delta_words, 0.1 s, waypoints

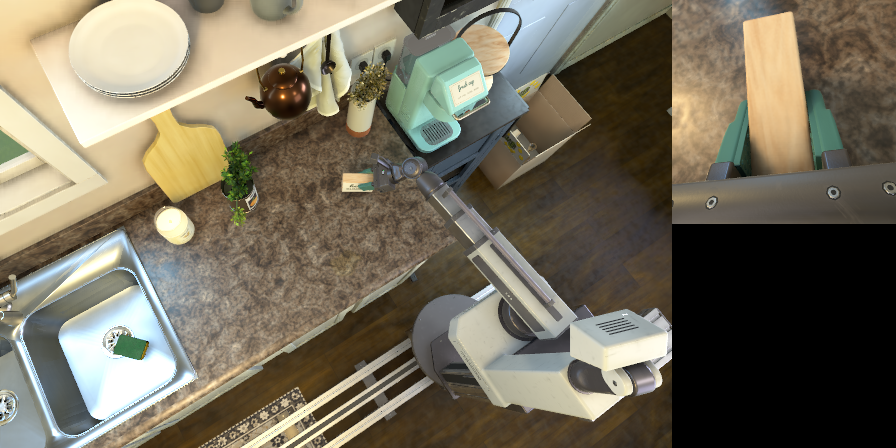R 151 1339 582, -82 58 -1, -2 0 100, 34. Base. Camera 2326, 4 95 31, 100 -4 0

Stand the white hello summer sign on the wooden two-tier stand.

R up 19 tipaway 0 close 10 B500499500
